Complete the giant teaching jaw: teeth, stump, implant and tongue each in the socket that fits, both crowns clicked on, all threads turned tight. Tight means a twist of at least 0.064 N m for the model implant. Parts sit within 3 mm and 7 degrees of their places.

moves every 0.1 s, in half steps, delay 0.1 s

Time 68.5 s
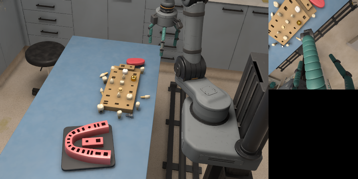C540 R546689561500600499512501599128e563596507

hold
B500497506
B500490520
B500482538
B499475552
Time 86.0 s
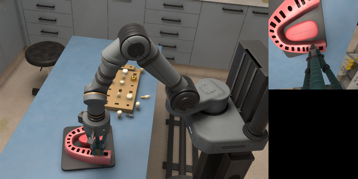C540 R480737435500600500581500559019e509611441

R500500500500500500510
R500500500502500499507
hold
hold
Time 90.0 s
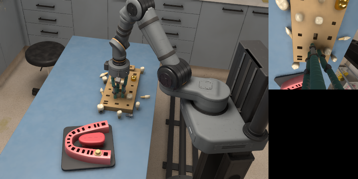C540 R496742529501600499574500568029e515614512

hold
hold
hold
hold
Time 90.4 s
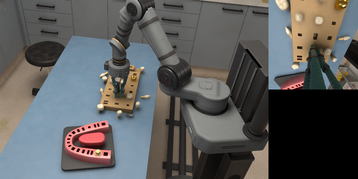C540 R496742529501600499574500568018e515614512

hold
hold
R500496500
R500474500
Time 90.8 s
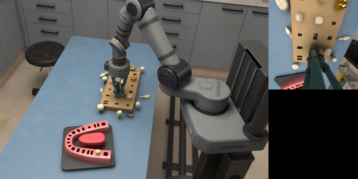C540 R496741529501600499574500568017e515614512

R498450497500498500500
R487446477500496500500
R473456453500492500500
R456468426500490500500
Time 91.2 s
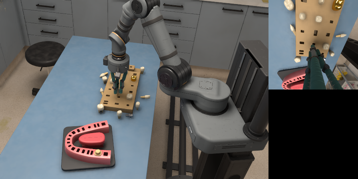C540 R494732526500600500572500569017e519609507

R446476408499490498500
R443482403499492498500
R442484402500492500500
R442488402500492500500
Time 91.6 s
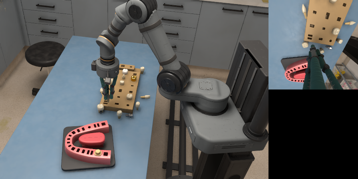C540 R483727506501600500568499574017e516606492

R440490403498490501500
R439492401498490501500
R440496403498492501500
R440496403499492503500
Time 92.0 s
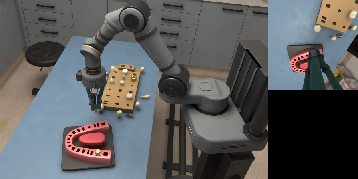C540 R470725485501600500562499578017e510607478

R441498400499492503500
R441500400499490503500
R440502403498490501500
R444506412498492501500
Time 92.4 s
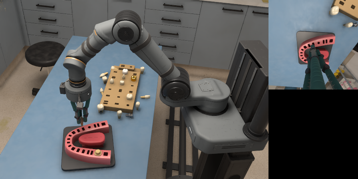C540 R458725464501600500557499582017e504612465

R452508424498492501500
R464512442499492503500
R476514461499492503500
R487510480
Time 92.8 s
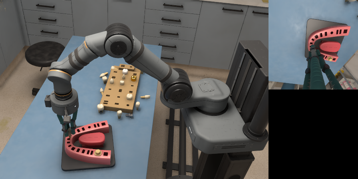C540 R449727449501600501552499585017e497619455

hold
hold
R501500502
R500502500
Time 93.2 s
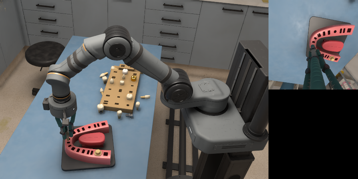C540 R447728448500600500551500586017e496620453

R502510499499494498500
R502516499499488498500
R502518499500490500500
R502518499
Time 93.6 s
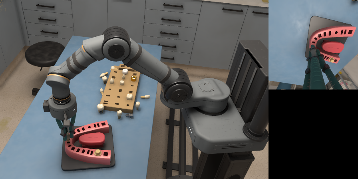C540 R448730448501600500547500588017e495621454

R502522499
R500528500
R500524500
R498514501
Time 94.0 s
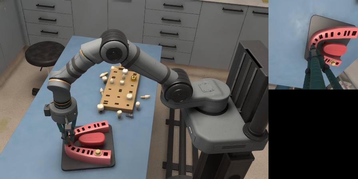C540 R448735447501600500546500589017e493623453

R500506500
hold
hold
R500500500500500500510
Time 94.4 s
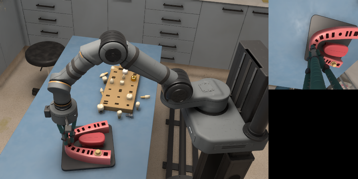C540 R448737447501600500546500589017e493624453

R500500500500500500507
hold
hold
R500496500
